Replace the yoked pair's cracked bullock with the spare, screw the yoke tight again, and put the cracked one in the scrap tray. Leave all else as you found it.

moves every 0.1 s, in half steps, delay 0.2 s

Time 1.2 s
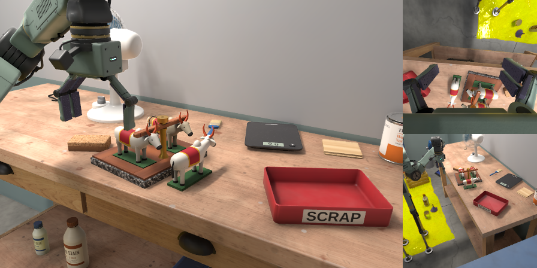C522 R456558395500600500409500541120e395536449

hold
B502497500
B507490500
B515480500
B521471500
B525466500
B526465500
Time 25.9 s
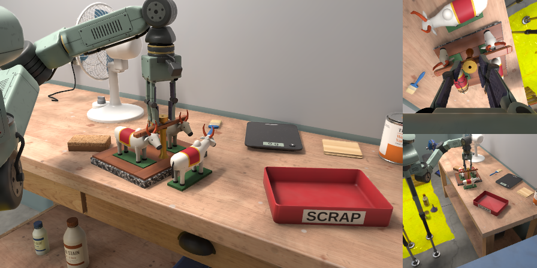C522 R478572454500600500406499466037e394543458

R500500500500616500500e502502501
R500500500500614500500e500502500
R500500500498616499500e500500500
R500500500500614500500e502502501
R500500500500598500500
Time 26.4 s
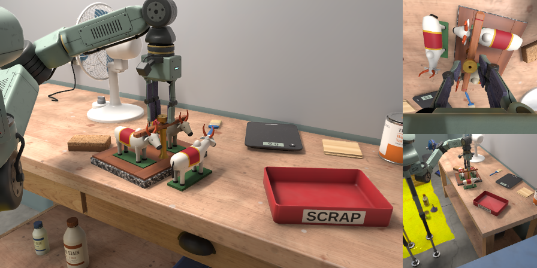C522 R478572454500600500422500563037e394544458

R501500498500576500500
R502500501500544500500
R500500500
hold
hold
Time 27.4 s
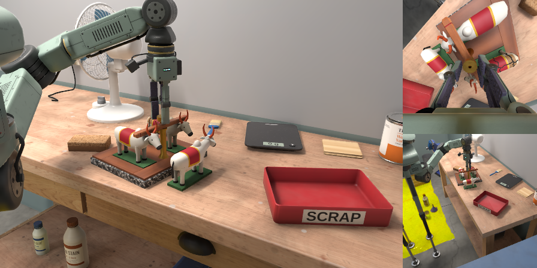C522 R478572454500600500451500587028e394545459

R500498500500392500500
R500498500500386500500
R500498500500388500500e492474484
R499498502502388501500e499492494
R500498500502386501500e501492496
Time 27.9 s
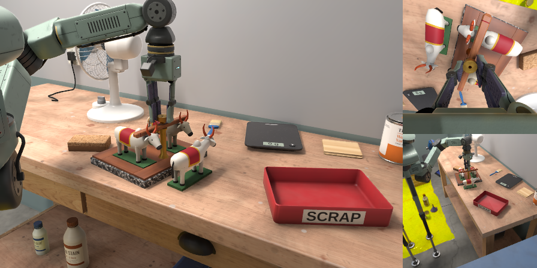C522 R478572454500600500401500513027e391535453

R500498500500386500500e501496498
R500498500500386500500e503502502
R500498500499386502500e501498498
R500498500500388500500e501498498
R500498500500386500500e502504504
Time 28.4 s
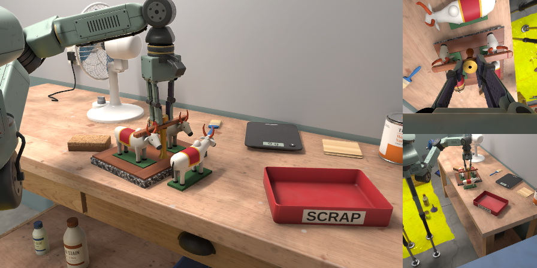C522 R478572454500600500437500423027e391535453

R500498500499386502500e502498501
R500498500500384500500e503498500
R500498500500386500500e503504502
R500498500500388500500e501498498
R500498500500388500500e501498498
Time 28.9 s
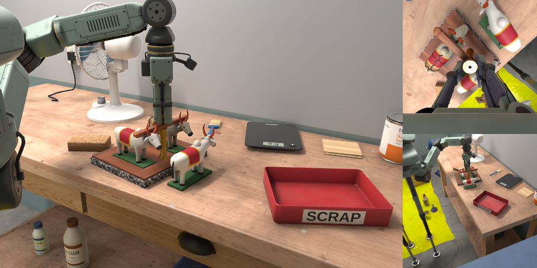C522 R478572454500600500533500406027e391536453

R500498500500384500500e500494497
R500498500500384500500e501496498
R500498500500388500500e503504502
R500498500500388500500e503500500
R500498500500386500500e501498498
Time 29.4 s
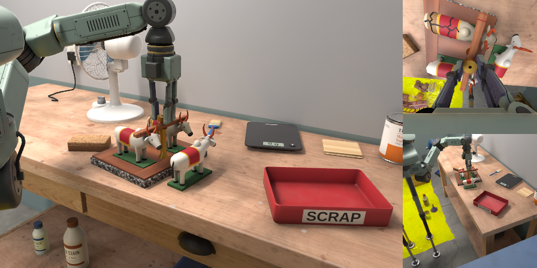C522 R478572454500600500598500478027e391535453

R500498500500386500500e503502502
R500498500500386500500e502500501
R500498500500390500500e501496498
R502498501500404500500
R502498501500424500500e496478485
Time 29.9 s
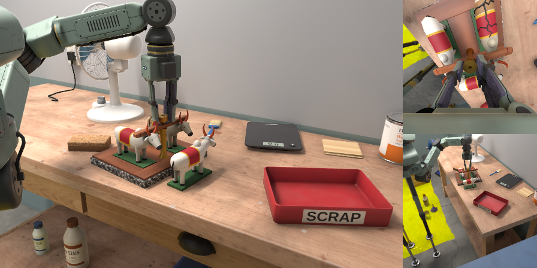C522 R478572454500600500571500571027e391535453

R502498501500458500500
R502498501500484500500
hold
hold
R502498501500506500510
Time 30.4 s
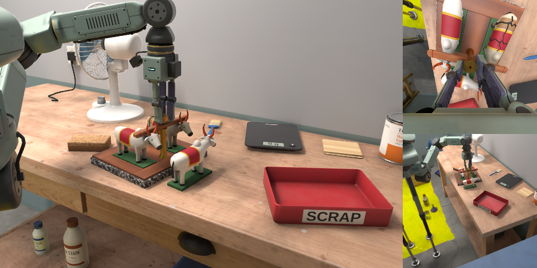C522 R478572454500600500541500591027e390532451

R502498501500514500500
R502498501500536500500
R498498499500560500500
R498500499500584500500
R500500500500600500500e515550531
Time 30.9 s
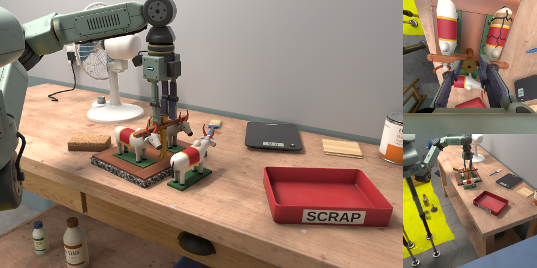C522 R478572454500600500561500579037e391535453

R500502500500606500500
R500502500500606500500e513530517
R500500500500606500500e508512506
R501498498500608500500e501496498
R500500500500608500500e503498500
